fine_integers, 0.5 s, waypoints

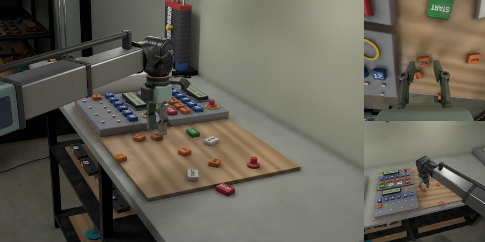R 771 385 49, 0 0 -100, 17 -99 0, 43. Base. Camera 169 -889 618, 44 82 -36, 89 -46 3
77086,38488,4871,31297,2610,-46,4323,0,0,0

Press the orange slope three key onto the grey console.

77011,38548,3138,31299,2608,-49,4326,-1,-22,-1
